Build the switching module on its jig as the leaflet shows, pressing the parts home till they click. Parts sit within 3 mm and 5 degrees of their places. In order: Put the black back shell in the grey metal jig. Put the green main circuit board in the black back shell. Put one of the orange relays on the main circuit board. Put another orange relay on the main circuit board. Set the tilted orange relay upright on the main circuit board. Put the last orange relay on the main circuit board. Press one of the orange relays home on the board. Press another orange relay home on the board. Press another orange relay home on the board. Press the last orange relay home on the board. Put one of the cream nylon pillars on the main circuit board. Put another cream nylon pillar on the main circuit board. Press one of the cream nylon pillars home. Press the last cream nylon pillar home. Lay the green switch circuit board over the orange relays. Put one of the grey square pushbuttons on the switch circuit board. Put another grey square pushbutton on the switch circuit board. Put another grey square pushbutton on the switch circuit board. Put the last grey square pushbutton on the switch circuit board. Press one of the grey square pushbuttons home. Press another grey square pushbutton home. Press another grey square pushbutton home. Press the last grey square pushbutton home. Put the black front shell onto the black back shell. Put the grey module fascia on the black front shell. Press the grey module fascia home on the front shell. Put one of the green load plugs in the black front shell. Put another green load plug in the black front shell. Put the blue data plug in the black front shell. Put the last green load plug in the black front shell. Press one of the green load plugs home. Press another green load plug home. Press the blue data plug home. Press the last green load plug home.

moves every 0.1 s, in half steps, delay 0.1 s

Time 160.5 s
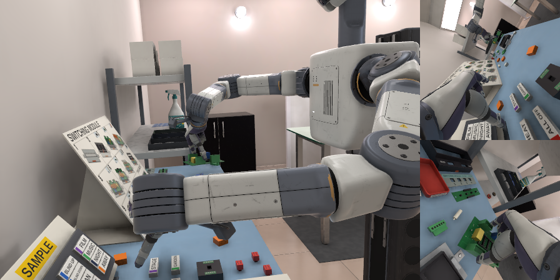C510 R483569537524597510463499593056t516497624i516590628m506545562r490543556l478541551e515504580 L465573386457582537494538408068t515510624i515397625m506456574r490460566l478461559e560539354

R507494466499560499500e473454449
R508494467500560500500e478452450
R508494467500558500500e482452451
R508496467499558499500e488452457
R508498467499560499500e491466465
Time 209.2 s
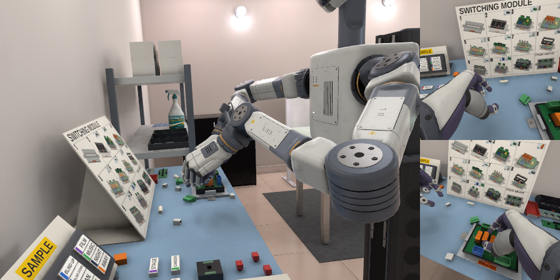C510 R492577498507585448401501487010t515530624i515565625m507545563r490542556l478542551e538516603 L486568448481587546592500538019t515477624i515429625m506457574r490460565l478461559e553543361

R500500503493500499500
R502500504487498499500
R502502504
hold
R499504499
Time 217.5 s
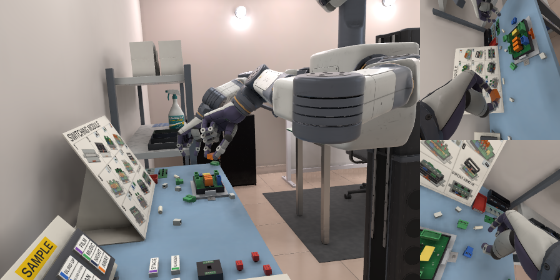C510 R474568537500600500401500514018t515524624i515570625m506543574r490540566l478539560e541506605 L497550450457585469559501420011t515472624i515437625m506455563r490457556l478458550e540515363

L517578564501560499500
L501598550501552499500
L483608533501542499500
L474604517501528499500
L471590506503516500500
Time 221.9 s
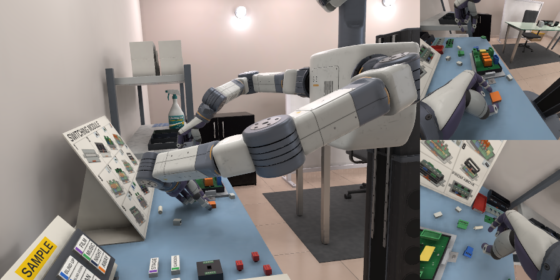C510 R474568537500600500401500514018t515524624i515570625m506543574r490540566l478539560e541506605 L490589462564577509514500401016t516475624i515432626m506457574r490460566l479461559e526534391

Lt499495500i500506500
Li500506500
Lt499498500i500504500
Lt500494498i501507497m500500499
Lt500487496i502513495m500500497r500500497l500499498
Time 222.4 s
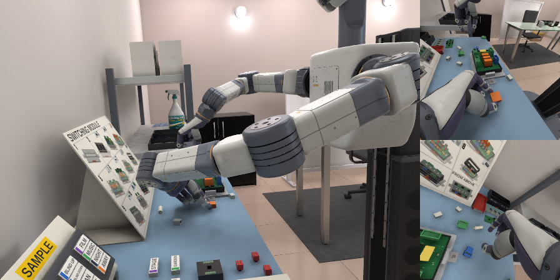C510 R474568537500600500401500514018t515524624i515570625m506543574r490540566l478539560e541506605 L490589463564577509514500401012t516473625i515437626m506457574r490460566l479461559e526534391

Lt501482494i503517493l501500497
Lt500485496i502513496m500500497
L500488503503502503500t500484495i502515495m500500497r500500497l501499497
L500464508506506508500t500490497i501510497m500500497l501500497
L501448517514516518500t500491498i501508498m500500497r500500497
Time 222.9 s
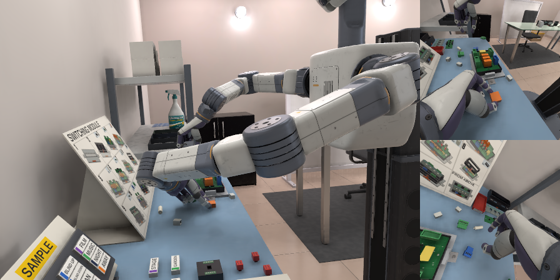C510 R474568537500600500401500514018t515524624i515570625m506543574r490540566l478539560e541506605 L490587463563577509513501401010t515472624i515438625m507457570r490460562l479461555e526534391

L504450528521524527500t501493499i501507499m500500497r500500497l500500498
L505458537526530534500m500500497
L505462539530534538500i501507498m500500497r499499498l500499499e493492507
L505466542532536540500m500500497l500499499
L506472541532536540500t500491498i501508498m500499498
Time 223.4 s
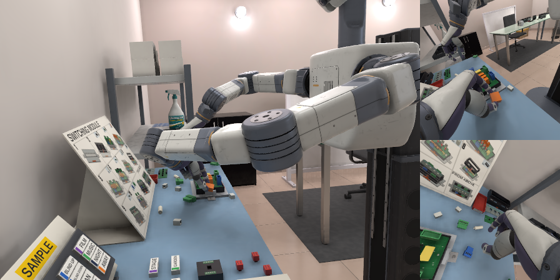C510 R474568537500600500401500514018t515524624i515570625m506543574r490540566l478539560e541506605 L490575472538591515481524405011t516473624i515437625m507456565r490459558l479460553e525531391

L506476541532536540500t500492498i501507498m500499498r500499498l500499499
L506478538532536540500t500491498i501508498l500499499
L506482538533536538500t501492498i501507498r500499499
L506484541532538540500r500498499e497508519
L505486539532536540500i501508498e495506520
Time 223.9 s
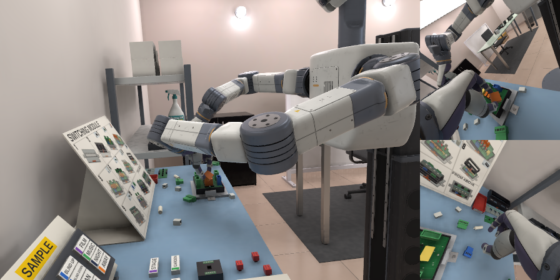C510 R474568537500600500401500514018t515524624i515570625m506543574r490540566l478539560e541506605 L491570482514594531445534423011t515472624i515437626m507455563r490458557l478459551e525533394

L503486538532536540500t501493498i501508498r500499500
L506492538532536540500t501491498i502510497
L505494537530536538500t500493498i501508498
L503496538532536540500
L502500540532536540500
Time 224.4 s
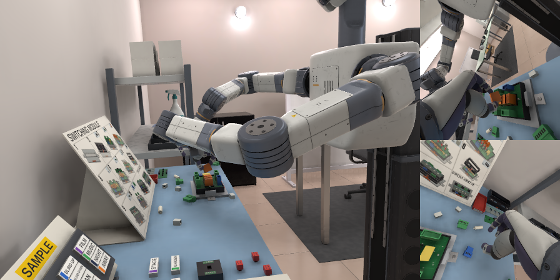C510 R474568537500600500401500514018t515524624i515570625m506543574r490540566l478539560e541505605 L491567494494582557412522459011t516473624i515437626m507455563r490457557l478459551e524537401

L502508540530536538500
L502516537530534538500e497516530
L500532530524528530500e502516521
L499552516514516518500
L500550506505508510500
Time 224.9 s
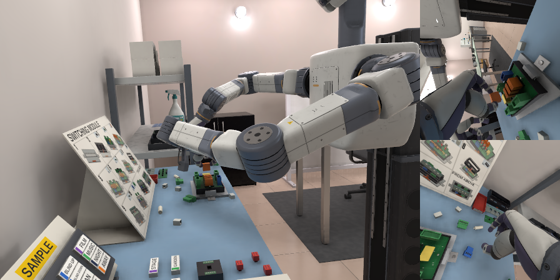C510 R474568537500600500401500514018t515524624i515570625m506543574r490540566l478539560e541506605 L491571503490566575401502486011t515473624i515437626m507455563r490457557l478459551e524541406

L500528500502502504500
hold
L500500500500500500500
hold
hold
L500502500499502499500
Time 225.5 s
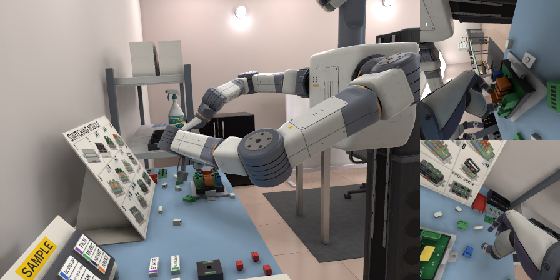C510 R474568537500600500401500514018t515524624i515570625m506543574r490540566l478539560e541506605 L491577503490564576401499488011t515473624i515437626m507455563r490457557l478459551e525544408

L501504501
L500506503499502499500
L501508501
L500508500
L500508500
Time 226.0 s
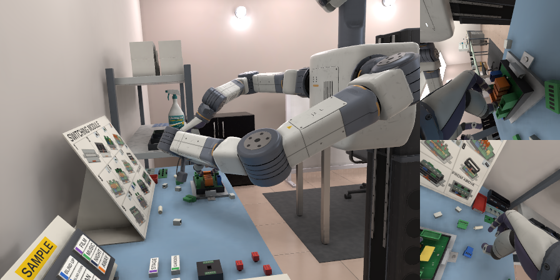C510 R474568537500600500401500514018t515524624i515570625m506543574r490540566l478539560e541506605 L491578504492565575401500489011t515473624i515437626m507455563r490457557l478459551e525544409

hold
L500504500
hold
hold
hold
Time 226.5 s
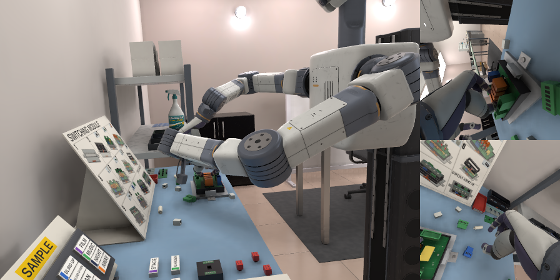C510 R474568537500600500401500514018t515524624i515570625m506543574r490540566l478539560e541506605 L491579504492565576401500489011t515473624i515437626m507455563r490457557l478459551e525545409

Lt501496499i501504499
Lt501500500i500501500
Lt500502500i500498500
Lt500504500i500496500
Lt500505500i500495500
hold
Lt499505500i499495500
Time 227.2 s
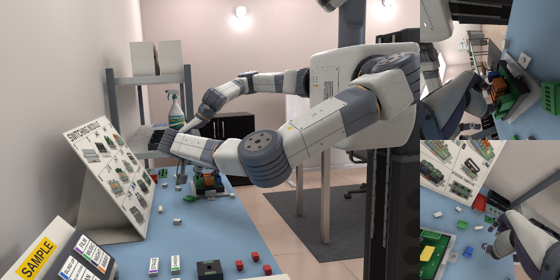C510 R474568537500600500401500514018t515524624i515570625m506543574r490540566l478539560e541506605 L491579504492565575401500489013t516474624i516435625m507455563r490457557l478459551e525545409

Lt499506500i499495500
Lt499507501i499494501
Lt499508501i499493501
hold
Lt499509501i499492501
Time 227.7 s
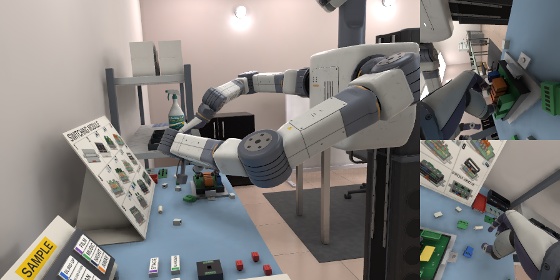C510 R474568537500600500401500514018t515524624i515570625m506543574r490540566l478539560e541506605 L491579504492565575401500489014t516474623i515435625m507455563r490457557l478459551e525545409

L499496501t499510501i499491501
L499494501t498511501
L500488503i498490501
L500482503t497512501
L500480503t497512502
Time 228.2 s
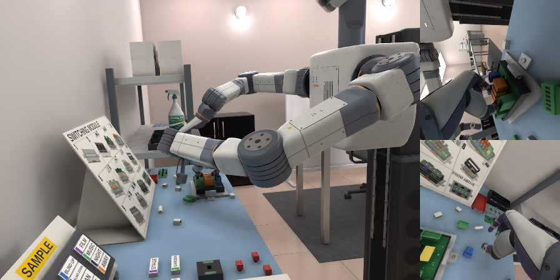C510 R474568537500600500401500514018t515524624i515570625m506543574r490540566l478539560e541506605 L491578503492565575401500489016t517475623i516434625m507455563r490457557l478459551e525544409

Lt496512501i498491501
Lt498506501i500499500m500500501
Lt500493500i501503500m500501505r500502503l500501504
Lt501490500i501505500m500502507r500501503l500501503
L500498500t501492500i501507500m499501510r500502509l501502508
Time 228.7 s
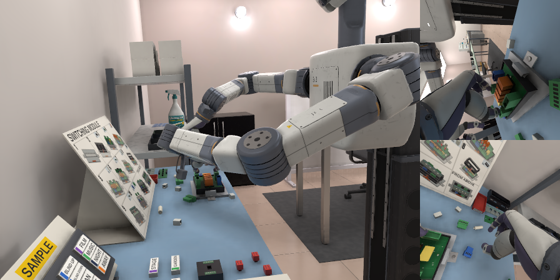C510 R474568537500600500401500514018t515524624i515570625m506543574r490540566l478539560e541506605 L491576504492565575401500489027t514483625i514427626m507456566r490458558l478459553e525544409

L501482501492500500500t501494500i501507500
L500466503482500499500t500495500i500507500
L499464507470500497500t500495500i500507500l500500501
L499474510459498495500t500494499i500507499e474438544
L501484511456498495500t500494499i501508499e476432551
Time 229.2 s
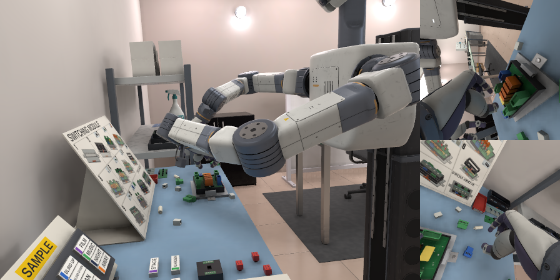C510 R474568537500600500401500514018t515524624i515570625m506543574r490540566l478539560e541506605 L491571504492574567401500489013t515474625i515435626m506457574r490459566l479461560e522538412

L499492510455498497500t500495500i501507500e480428555
L499500507459498498500t500496500e486440557
L499504507464498497500t500496500i501505500
L500506506480500498500t500495500i501506500
L501504501493500499500t500495500
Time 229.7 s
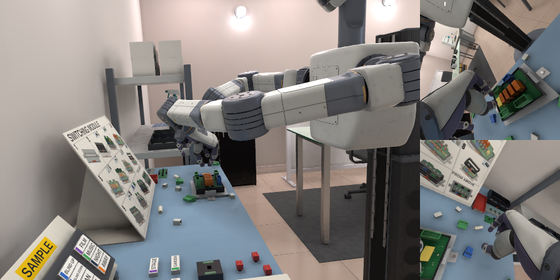C510 R474568537500600500401500514018t515524624i515570625m506543574r490540566l478539560e541505605 L491570505495594533401499487000t515467624i516445626m506457574r490459566l479461560e517522427

Lt500495500
Lt500495500
Lt500495500
L499506501t500497500
L499514501t500494498i500506498m500500499r500500499l500500499
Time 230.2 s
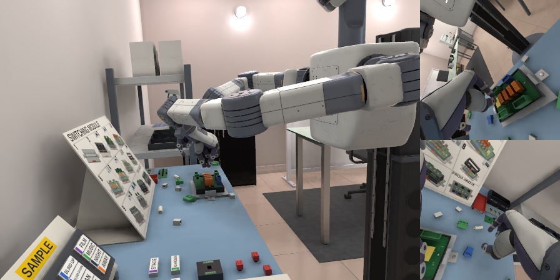C510 R474568537500600500401500514018t515524624i515570625m506543574r490540566l478539560e541505605 L491571505495594532401499487000t515461625i517448626m506457574r490459566l479461560e517522427

L500520500t500495498m501500497r500500497l500500497
L503520500i501506498
L500520500m500500497r500500497
L500520500m500500497r500499498l501499498
L500522500r500499498
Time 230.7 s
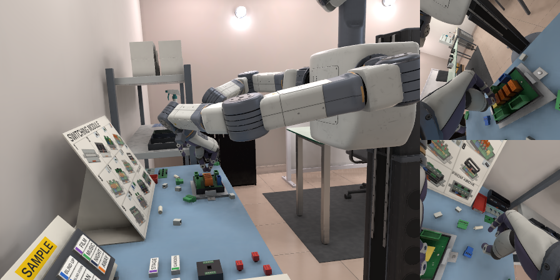C510 R474568537500600500401500514018t515524624i515570625m506543574r490540566l478539560e541505605 L491576505495594532401500487000t515460625i517449625m506457571r490460563l478461557e518525428

L501524499t501494498i501506498m500499498
L500528497m500499498r500500498l500500499
L499532499l500500498
Lm500500498
Lr499499499
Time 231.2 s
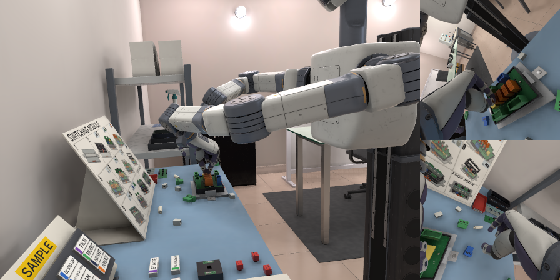C510 R475567537500600500401500514018t515524624i515570625m506543574r490540566l478539560e541505605 L491576505495594534401499487000t514462625i517451625m506456568r490459560l479460555e518526427

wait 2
L497518500
L497506500
L496492502e497488503
L499480499e494482500
L501478484e496486480
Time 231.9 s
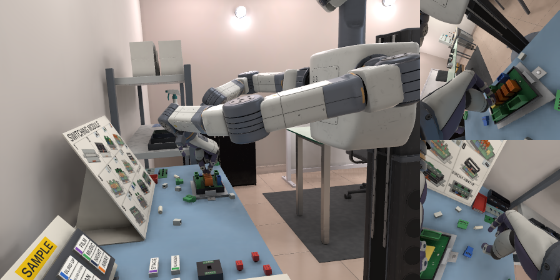C510 R474568537500600500401500514018t515524624i515570625m506543574r490540566l478539560e541506605 L491575505495594532401500487000t514461624i517450625m506456566r490458559l479460554e517524428

L505486467t501493498e495492463
L504500471e498502469
L501512487
L499522499
L500522503
